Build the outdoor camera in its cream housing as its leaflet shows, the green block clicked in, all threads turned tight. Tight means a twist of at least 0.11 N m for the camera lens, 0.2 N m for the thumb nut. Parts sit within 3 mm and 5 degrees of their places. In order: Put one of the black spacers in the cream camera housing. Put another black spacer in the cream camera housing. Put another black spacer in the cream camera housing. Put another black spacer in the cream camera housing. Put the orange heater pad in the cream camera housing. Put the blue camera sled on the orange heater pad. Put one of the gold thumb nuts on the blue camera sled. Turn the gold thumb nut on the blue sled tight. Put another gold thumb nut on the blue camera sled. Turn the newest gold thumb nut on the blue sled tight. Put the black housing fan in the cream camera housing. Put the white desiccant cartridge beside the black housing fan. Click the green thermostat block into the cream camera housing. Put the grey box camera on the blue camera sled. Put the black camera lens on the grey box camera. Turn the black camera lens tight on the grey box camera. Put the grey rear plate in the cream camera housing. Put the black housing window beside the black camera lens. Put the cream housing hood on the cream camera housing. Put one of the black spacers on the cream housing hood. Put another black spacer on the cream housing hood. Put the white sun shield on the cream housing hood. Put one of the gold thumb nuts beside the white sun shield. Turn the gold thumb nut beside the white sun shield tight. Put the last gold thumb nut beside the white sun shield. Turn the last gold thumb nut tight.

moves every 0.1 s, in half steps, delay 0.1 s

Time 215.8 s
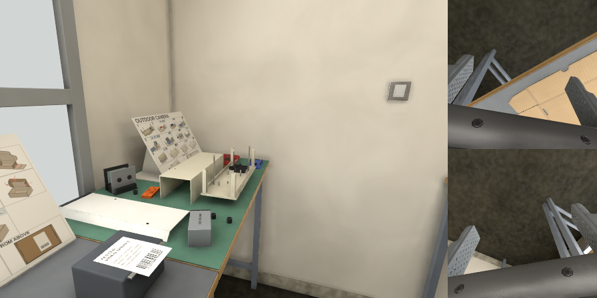C514 R564543285500600500411500455110e635501274 L488551247499600500411500455110e451508186

hold
R500496500 L500496500
R500488500e500488500 L500488500e500488500
R500476500e500474500 L500476500e500474500
R500466500e500462500 L500464500e500462500
R500456500e500458500 L500456500e500458500
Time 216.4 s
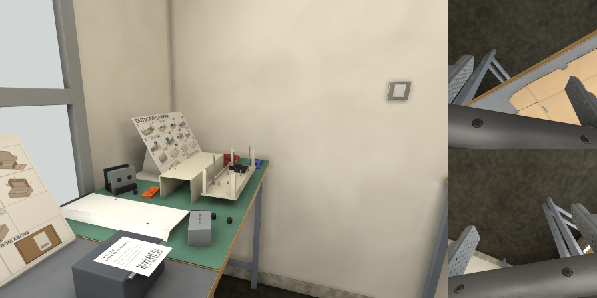C514 R564540285500600500411500455110e635498274 L488549247500600500411500455110e451505186

R500446500e498454499 L500446500e502454501
R500446500e498454499 L500448500e502454501
R500454500e500456500 L500454500e500456500
R500460500e500458500 L500460500e500458500
R500460500e500458500 L500460500e500458500
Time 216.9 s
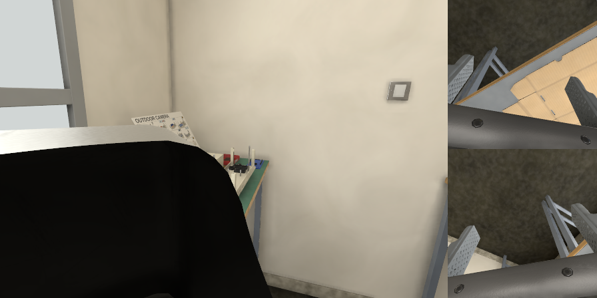C514 R564526285500600500411500455110e634486274 L488535247499600500411500455110e451493186

R500456500e500458500 L500458500e500458500
R500458500e500458500 L500458500e500458500
R500460500e500458500 L500460500e500458500
R500460500e500458500 L500460500e500458500
R500460500e500458500 L500458500e500458500
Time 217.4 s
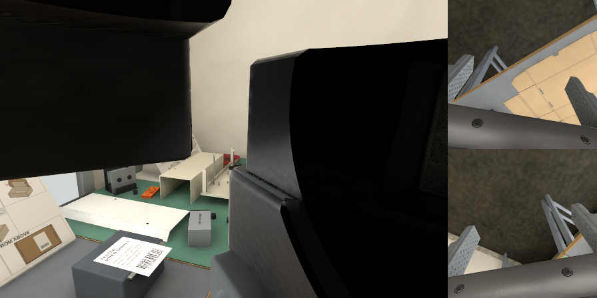C514 R564516285500600500411500455110e634475274 L488525247500600500411500455110e451482186

R500458500e500458500 L500458500e500458500
R500458500e500458500 L500458500e500458500
R500460500e500458500 L500460500e500458500
R500460500e500460500 L500460500e500460500
R500460500e500462500 L500462500e500462500
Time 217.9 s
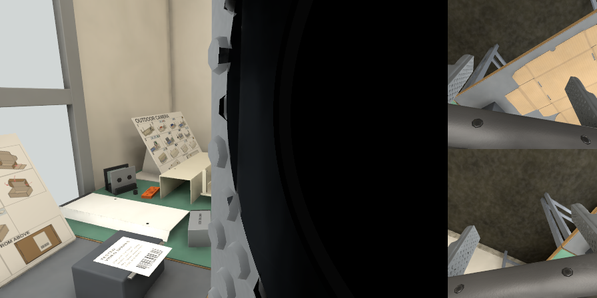C514 R564504285500600500411500455110e634464274 L488512247499600500411500455110e451471186

R500468500e502464501 L500468500e498464499
R500480500e503468503 L500478500e497470501
R500492500
hold
hold
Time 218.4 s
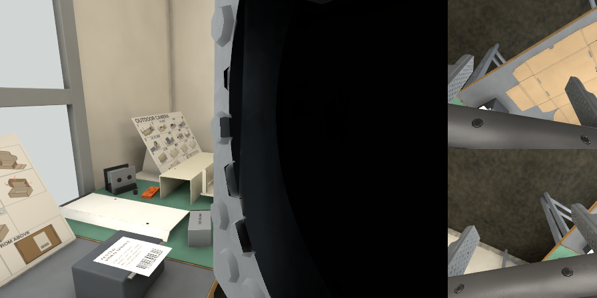C514 R564498285500600500411500455110e635455274 L488507247499600500411499455110e451463186

hold
hold
L502510496
L501526492
L503550484
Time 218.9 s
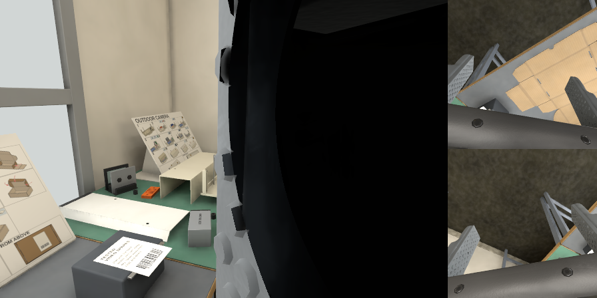C514 R564498285500600500411500455110e635456274 L488508246499600500411499455110e451463186

L502566479
L503572477e484524487
L505568478e486522487
L505552483501500498500e489518491
L503534488
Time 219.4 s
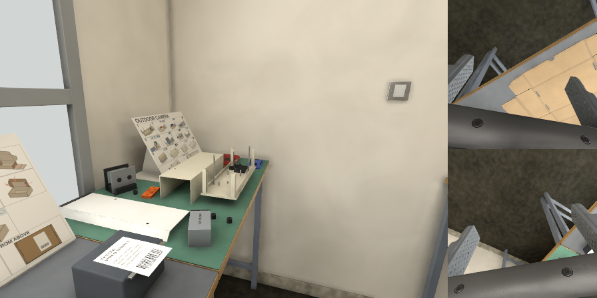C514 R564498285500600500411500455110e635456274 L489525241500600500411500455110e447469183

L500516496
hold
hold
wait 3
B505500494
B515500484
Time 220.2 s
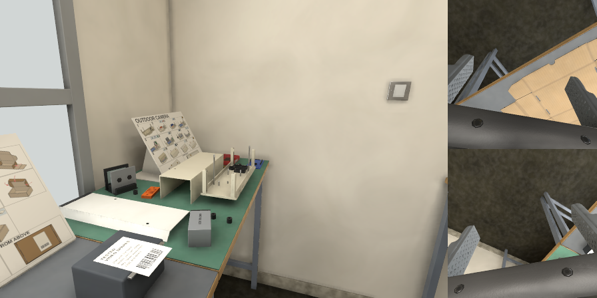C514 R564498285500600500411500455110e635456274 L489528240500600500411500455110e445471182

B526499472
R499502506 B536499462
B545498452
R502500501 L501500503 B552497443
B559497436
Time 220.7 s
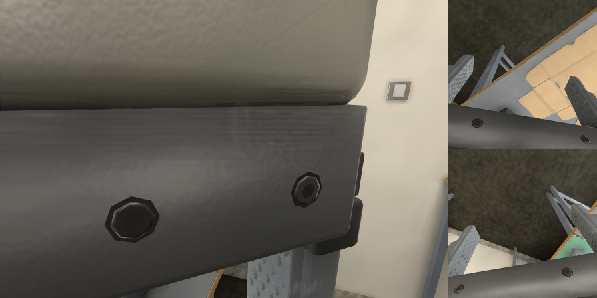C514 R570498298500600500406500465110e638456280 L490528262500600500406500465110e440471209

B564496431
B567496427
R502500501 L502500501 B568495425
B568495425
B567495428
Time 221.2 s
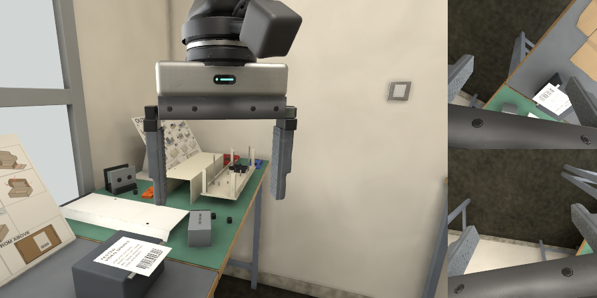C514 R587498326500600500400500490110e649456290 L501528311500600500400500490110e440471273

B564496431
B559497436
B552497443
B544498452
B535498461
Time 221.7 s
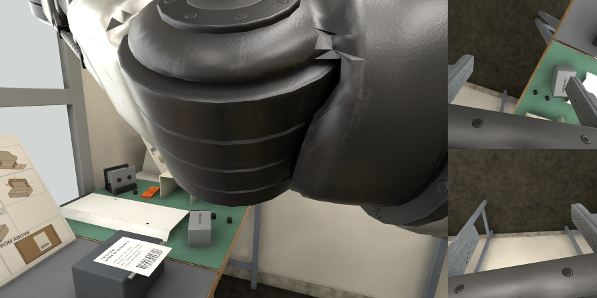C514 R611498348500600500401500515110e662456298 L524528355500600500401500515110e455471333

B526499472
R496500498 L497498497 B515500483
B506500494
R496498498 B506500501
B513500504
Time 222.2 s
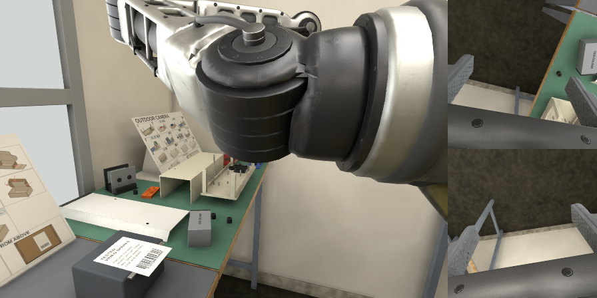C514 R621498354500600500403500524110e667456300 L535528369500600500403500524110e464471354

B523501505
L499504506 B532500507
B541500509
B548500511
B554501512
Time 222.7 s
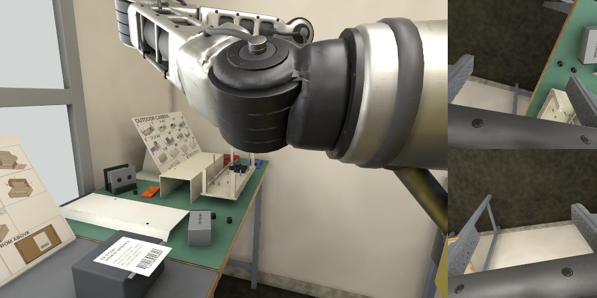C514 R622498368500600500402500522110e669456315 L535528381500600500402500522110e465471364

B559501513
B563501514
B567501515
L502500501 B570501516
B572501516
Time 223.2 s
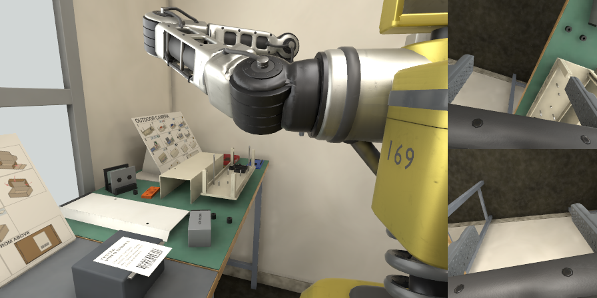C514 R624498402500600500401500517110e674456352 L537528411500600500401500517110e467471390

B572501516
B571501516
B569501516
B566501515
B562501514
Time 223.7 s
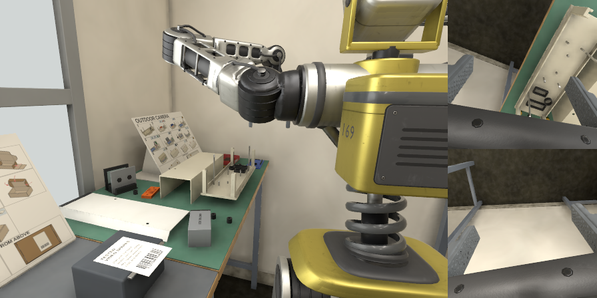C514 R624498443500600500401500511110e677456396 L537528447500600500401500511110e469471422

B558501513
B552501511
B545500510
B537500508
B529500507
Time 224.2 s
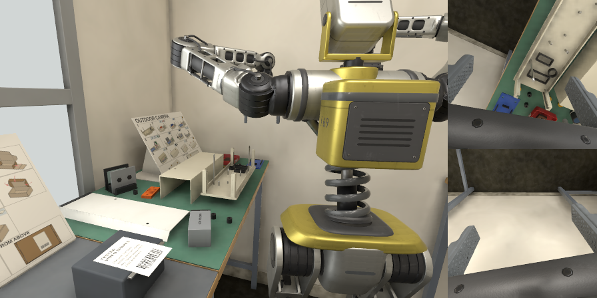C514 R623498476500600500400500507110e678456430 L535528475500600500400500506110e468471447

B520500505
B512500503
B504500502
B501500506
B500500513
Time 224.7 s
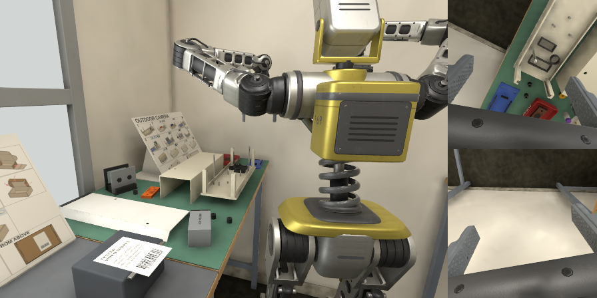C514 R622498486500600500400500505110e678456442 L535528484500600500400500505110e468471455

B502500521
L497500501 B504500529
B505500538
R497500501 B505500545
B506500551
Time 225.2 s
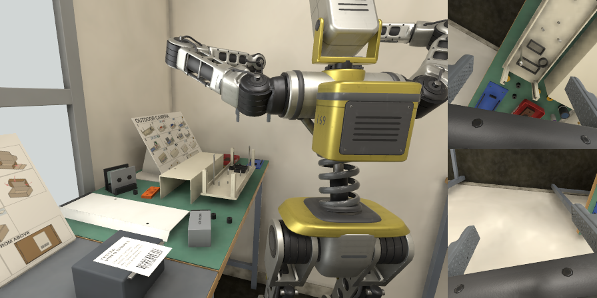C514 R614498491500600500400500496110e674456452 L527528481500600500400500496110e463471446

B506501557
B507501564
L498500499 B507500569
B508500573
B508501577
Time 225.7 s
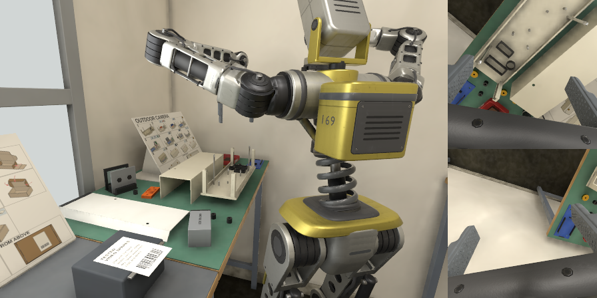C514 R592498500500600500403500474110e659456475 L509528471500600500403500474110e455471424

B509501580
B509501583
B509500584
R500500500 B509500585
B509501585
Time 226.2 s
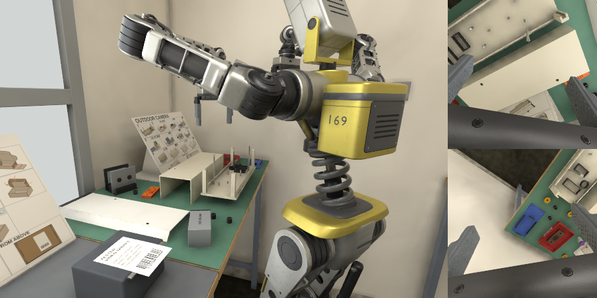C514 R560498505500600500415500447110e631456501 L490528453500600500415500447110e451471391

B509501585
B509501583
B509501580
B508501577
B508500574
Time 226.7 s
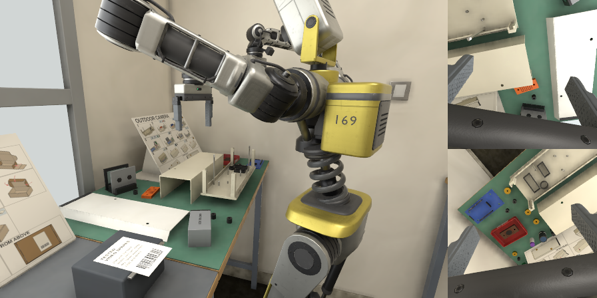C514 R527498500500600500435500424110e596455518 L476528429500600500436500423110e458471358

B507500570
B507500564
B506501558
B506501552
B505500546
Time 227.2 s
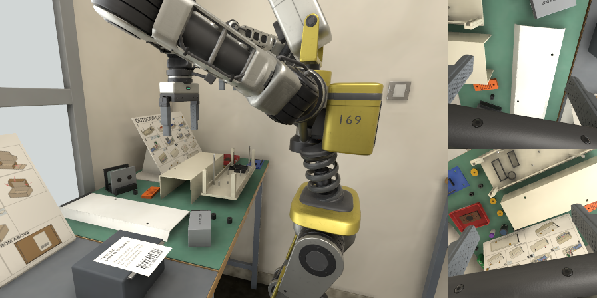C514 R502498488500600500456500410110e565455523 L471528407500600500457500410110e471471334

R502500501 B504500538
L501500503 B503500531
B502500523
B501500515
R501500503 B501500507
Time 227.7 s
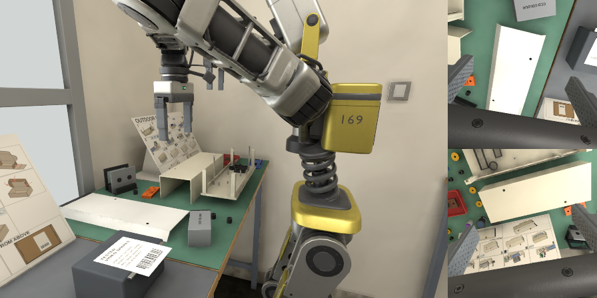C514 R491498480500600500468500405110e548456522 L470528396500600500469500405110e480471323

hold
hold
hold
L500500500
hold
hold
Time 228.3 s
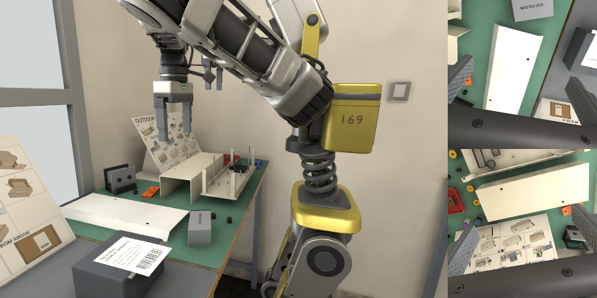C514 R490498479500600500470500405110e546456522 L470528394500600500470500405110e481471322

L507512505501490498500
L514528508500478496500
L524548515499462493500
L533564520499448491460
L541578526500436489460e479508530
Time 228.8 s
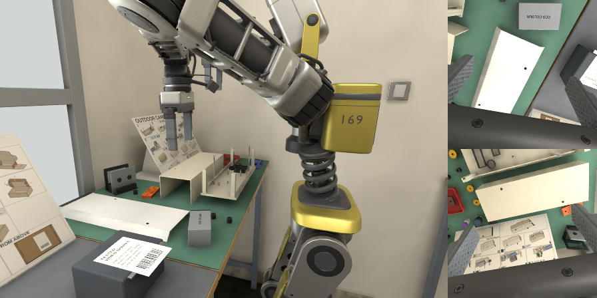C514 R490498479500600500470500405110e546456522 L474535396503600500491501400110e479472324

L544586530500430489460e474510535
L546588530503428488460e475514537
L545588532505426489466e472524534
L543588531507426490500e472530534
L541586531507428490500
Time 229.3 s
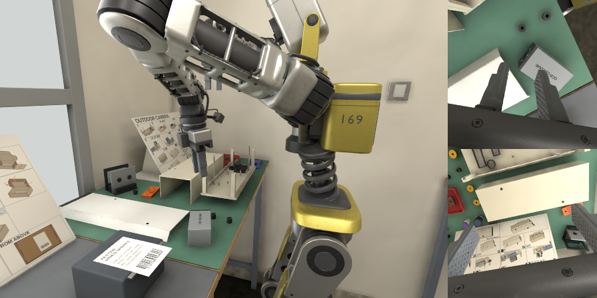C514 R490498479500600500470500405110e546456522 L485559404511599507552500415032e473476333

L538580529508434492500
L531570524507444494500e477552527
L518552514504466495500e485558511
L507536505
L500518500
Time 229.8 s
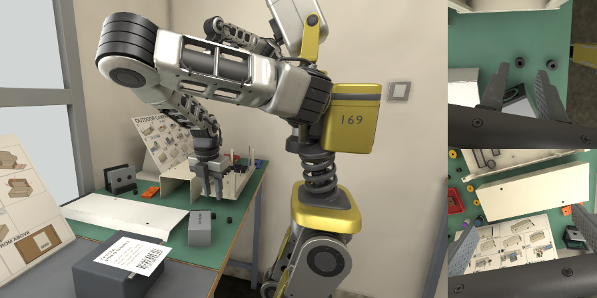C514 R490498479500600500470500405110e546456522 L493576410512598517584500446032e466488341

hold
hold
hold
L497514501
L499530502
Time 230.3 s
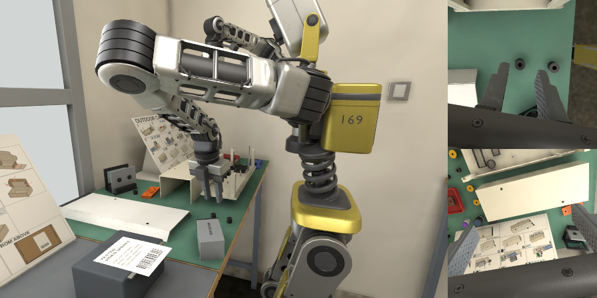C514 R490498479500600500470500405110e546456522 L493578410511598518585500447032e466490341

L499546502e493544506
L499552502e495556502
L500546500e497550501
L500534500e497528501
L500518500
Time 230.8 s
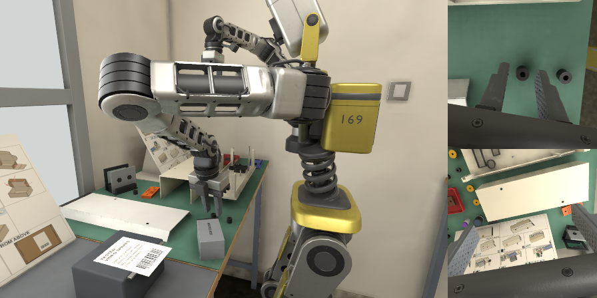C514 R490498479500600500470500405110e546456522 L493590411512598517585500447032e464500342

L500506500499500502500
hold
hold
hold
L498500499500500500478
hold
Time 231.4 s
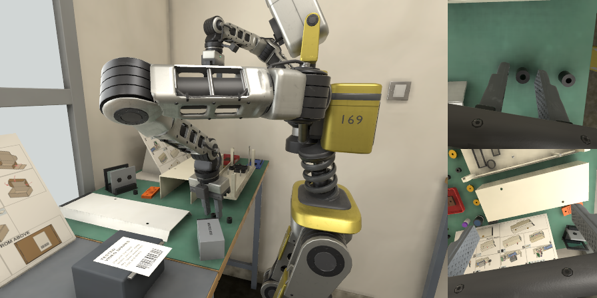C514 R490498479500600500470500405110e546456522 L493592411511598517585500447032e464502343

hold
hold
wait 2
R508510512500502500500 L502484501
R517522527501504503500 L501468503500496500500
R528538547502506505500 L499456508500474500500
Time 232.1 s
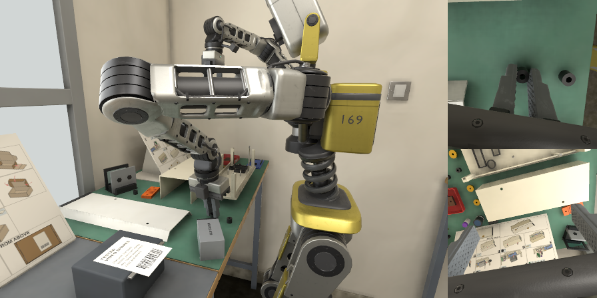C514 R490499480500600500470500405110e547456523 L493590411511598517585500447015e464501342

R539550562501508507500 L499452513500450500500
R547560572503510508500e571556552 L500446515500434500500e503482497
R549566578503512508500e577566548 L499444517500428500500e503480503
R549566579504512506500e578576542 L498444521500424500500e496480516
R546568581504512506460e576586535 L499448523501422498500e495484526
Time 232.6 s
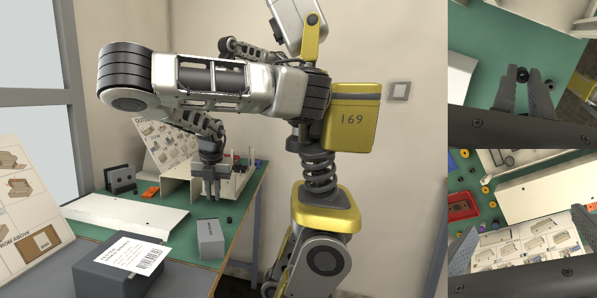C514 R500512496494600502462500407110e563469535 L493577414502598521599501488015e465496341

R536568583503512508460 L500458530501422498500e491486542
R526570587503512508460 L501470538498424499500
R514570591506512507461 L502482546498424499500
R505570591506512507500 L503490554500422500500
R496568592506512507500 L504496556500422500500
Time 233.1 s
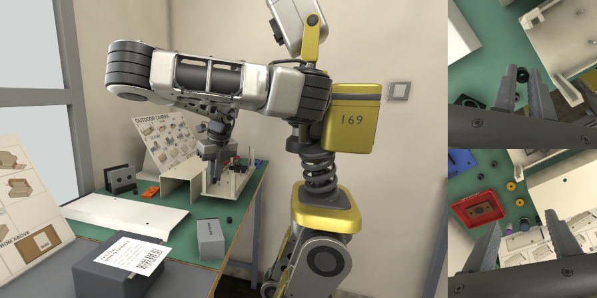C514 R509531519487599506452499412038e581493541 L493567423489598517583500555015e462494354

R490566596506512507500 L505500559500422500500e500508591
R481564596506512507500 L505500559500424500500e510506593
R470560596506512507500 L507500560502424501500e512510583
R456556594506512507500 L508500558502424501500e519514582
R444550591508512508500 L506502557500426500500e522514577
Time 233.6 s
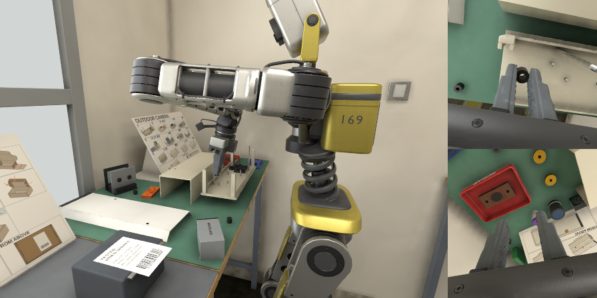C514 R505549544482598512443500418032e587502541 L494566438480598506527500596015e463496378

R436546588508512508500e441474510 L506518546501438498500e518518560
R433544587508510508500e433486509 L506532533503452499500e516526539
R432546584505510509500e426496505 L502538516502474501500
R429542585507512509500 L499534506500490500500
R431544586507512509500 L500520500
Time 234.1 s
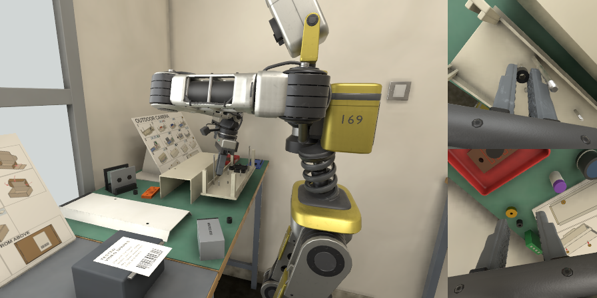C514 R490562568479596519435501424032e572497543 L496572449480598496478500598015e468502392

R430544583505512509500 L500506500
R434542578506510507500
R439540567506510507500
R459536541504506506500
R478532515
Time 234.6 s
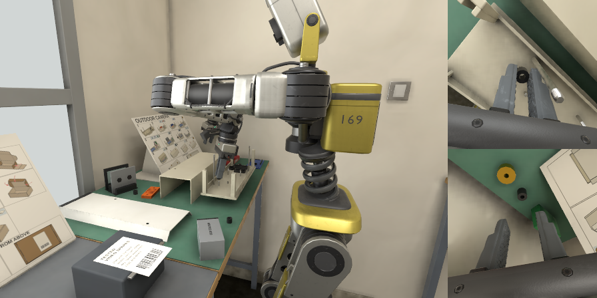C514 R476573588476594526428501431032e547501540 L496574449480598496477500597015e468503393

R490518502
hold
hold
hold
hold
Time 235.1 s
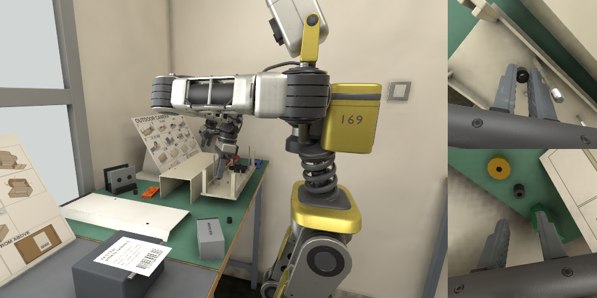C514 R472578591475593527427500432032e543504538 L496574449480598496478500597015e468503393

hold
R498514499 L500510500
R498532499 L500518500499502502500
R500548500 L502524501
R501552498 L502524501
R501546498 L500522500
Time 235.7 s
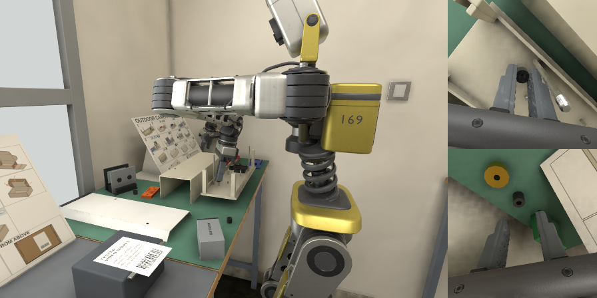C514 R472584591475593527427500432032e541508537 L496577449479598495478500598015e468505393

R500534500 L500520500
R500518500 L500512500
R500506500
hold
L500504500500500500506
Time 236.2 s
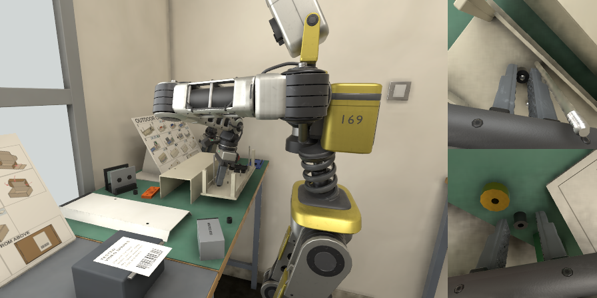C514 R472591591475593527427500432032e539512536 L496581449479598496478500598015e468507394

R498500499500500500478
hold
hold
hold
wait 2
R500486500 L500504500501500498510
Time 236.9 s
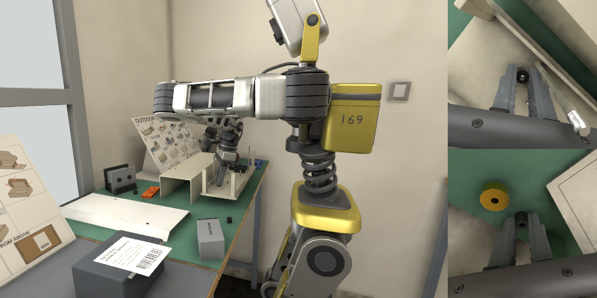C514 R472591591475593527427500432015e539512536 L496581449479598496478500598015e469507394

R502468496500502500500 L500500500
R507446479500506500500 L500488500
R514432458500508500500 L503468499
R518422442500512500500 L516450487499500497500
R523424431500514500500 L533438475500500496500
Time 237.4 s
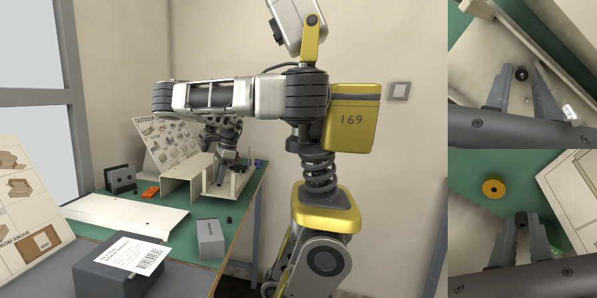C514 R473581587475593529424500435015e546504539 L496578449479598496478499598025e468506393

R524432419500514500500 L545428467501500492500
R527446411498514499500 L549422458502500490500
R528466403498514499500 L531428442503500488500
R529486397498514499500 L508444425503500488500
R528496393500514500500 L476468414501500487500
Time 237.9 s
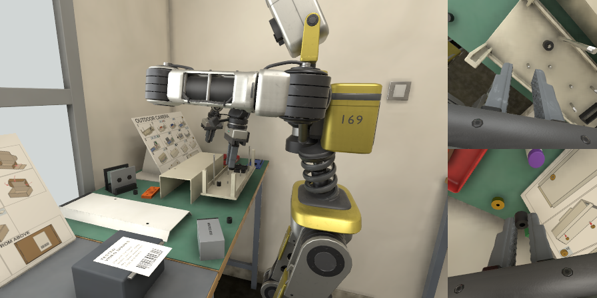C514 R480565565479593531417500445015e561495542 L506560439487599498478499598025e465497386

R530500393500514500500 L453490411500500489500
R530502393498512499500 L443502410500500489500
R530502393498512499500 L446508414500500489500
R530502393498514499500 L454526428501500492500
R530502393498514499500 L466546448501500494500e515524419
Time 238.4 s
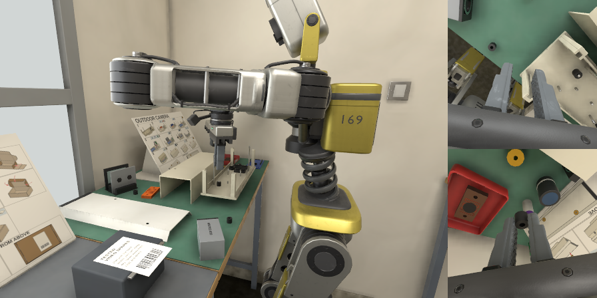C514 R488565537482592534411499455015e563495542 L495556416497600499478500598025e462498353

R532502394498514499500 L481548472
R531502396500512500500 L493536491
R530502395500512500500e428486480 L498518499
R530504393498514499500
R530508393498514499500
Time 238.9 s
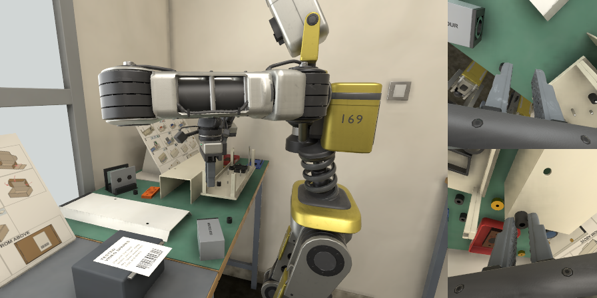C514 R496565509486592536406499466015e550493540 L490566409500600500478500598025e464504341

R531516398498514499500 L500500500
R527522405500514500500
R525526417500512500500
R515528445
R506528476e473512482
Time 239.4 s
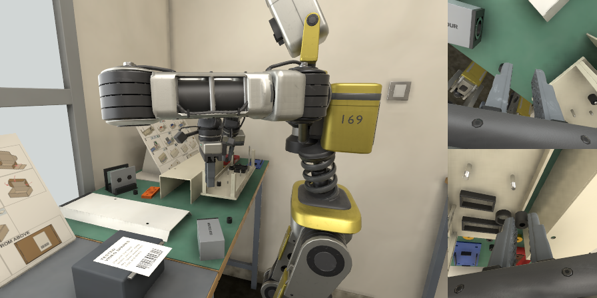C514 R504569483491592537403500477015e526495528 L490566408500600500478500598025e464504342

R502518496498502499500
hold
hold
hold
R500510500
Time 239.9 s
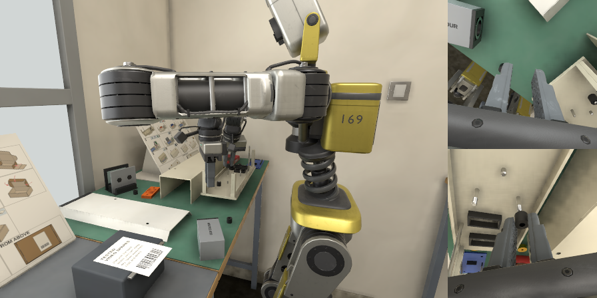C514 R504573480492593537402500479015e522497526 L490566409500600500478500598025e464504342

R502522501500498500500
R502528501
R503532499
R501528498
R500532500
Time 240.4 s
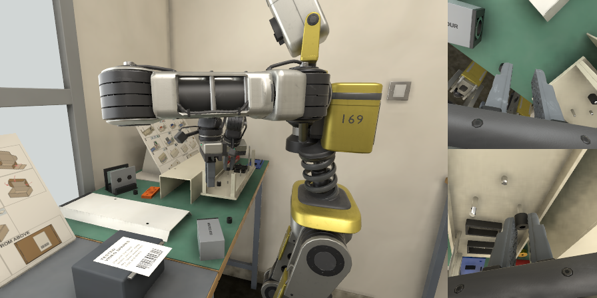C514 R505578480491592537402500478015e521499525 L490566408500600500478500598025e464504342

R499520502
hold
hold
hold
R499500502500500500510 L492492494
R499498502 L483484488
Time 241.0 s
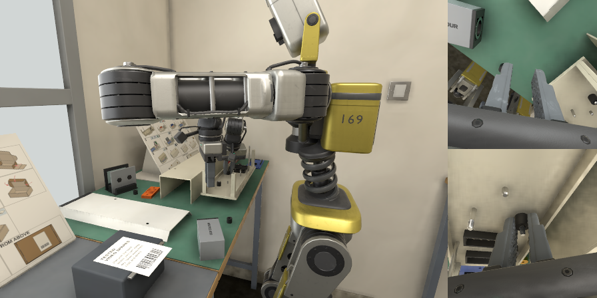C514 R505581480492593536403500478014e521502525 L490565408500600500478500598025e464504342

R499486502 L470470479
R499472497 L456458470
R490456487494500499500 L447448462
R482444475486500496500 L442444458
R474434465478500495500 L445448461
